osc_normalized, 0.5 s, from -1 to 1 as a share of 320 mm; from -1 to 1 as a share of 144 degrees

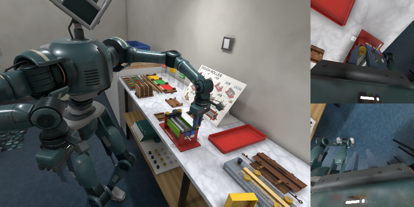R 269 -346 174, 0 1 -100, 26 -96 -1, 25. L 551 163 116, 0 0 -100, -39 -92 0, 22. Base. Camera 623 -551 597, -34 81 -48, 91 41 4

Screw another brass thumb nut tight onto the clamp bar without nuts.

[0.000, 0.000, 0.000, 0.000, 0.000, 0.000, 0.55, -0.001, 0.001, 0.000, 0.000, 0.000, -0.005, 0.40, 0.000, 0.000, 0.000]
